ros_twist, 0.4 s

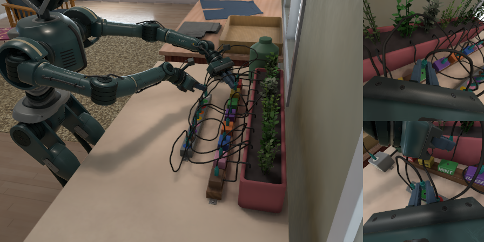R 623 132 106, 65 52 -55, 63 -78 0, 12. L 754 131 133, 66 -51 -55, -61 -79 -1, 12. Base. Camera 846 -1152 780, -21 81 -54, 97 23 -3

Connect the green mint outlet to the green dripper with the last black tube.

right_twist: {linear: {x: 0.004, y: 0.003, z: -0.028}, angular: {x: 0.02, y: -0.01, z: -0.02}}
right_gripper: {position: 0.000}
left_twist: {linear: {x: 0.002, y: -0.002, z: -0.029}, angular: {x: -0.01, y: 0.01, z: 0.01}}
left_gripper: {position: 0.000}
cmd_vel: {linear: {x: 0.000, y: 0.000}, angular: {z: 0.000}}
